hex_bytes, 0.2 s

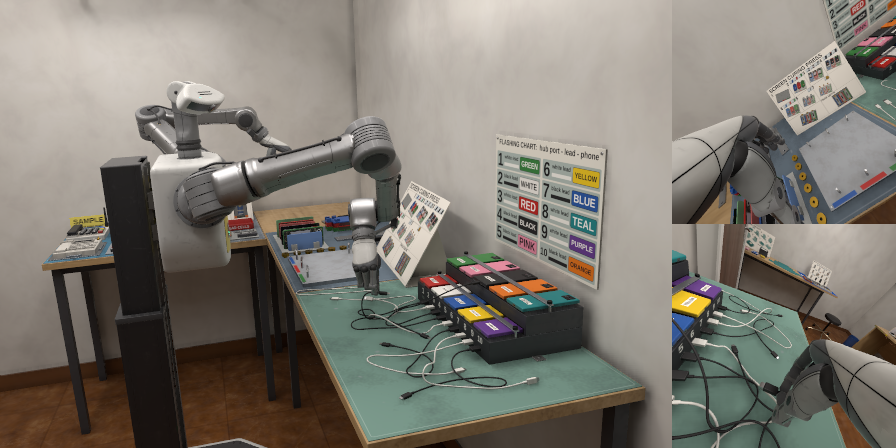R 78 550 1416, 13 99 -1, -19 1 -98, 0, tips 19 44 122, 19 59 124, 7 49 68, -11 46 61. L -211 301 1992, 0 100 0, -97 0 -24, 104, tips 9 10 133, 25 -112 135, 6 -113 135, -11 -113 131. Base. Camera 633, -1 24 97, 100 5 0

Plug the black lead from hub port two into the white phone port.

A2977083E8557F7568FFF800800800800800800800800800800800800800800800800800800000800800800800800800800800800800800800800800800
